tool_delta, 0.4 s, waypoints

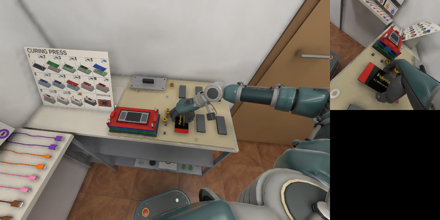R 83 546 346, -2 100 0, -99 -2 12, 64, tips 15 7 124, 24 86 125, 6 86 125, -10 40 65, -21 39 58. Base. Head -17 53. Camera 578, 0 80 59, 100 0 0

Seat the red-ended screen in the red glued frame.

R500501490500500501485t501504500i500499500m500499500r500501497l500500498 E500500
